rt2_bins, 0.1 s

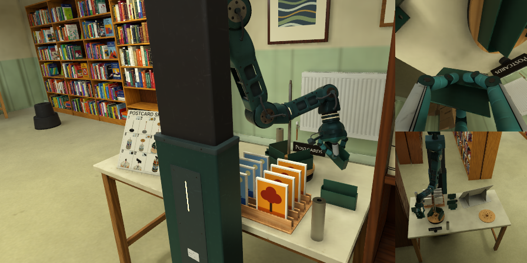R 416 -231 845, 38 0 -92, 81 48 34, 17, tips 0 -14 149, 11 7 150, -20 12 153. Base. Camera -695 -528 1333, 70 63 -32, 64 -76 -8

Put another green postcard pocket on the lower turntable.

0 138 130 135 136 116 108 251 128 128 128 128 128 128 128 128 128 128 128 128
